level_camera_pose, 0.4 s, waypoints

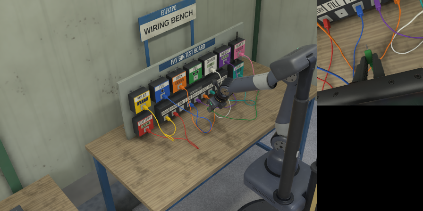R 184 1133 1504, -31 87 39, 78 -1 62, 14. Base. Camera 1242, -5 58 81, 100 8 0
R546783626469587539578499562014 B500500500

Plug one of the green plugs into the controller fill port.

R529788634469587539578499563000
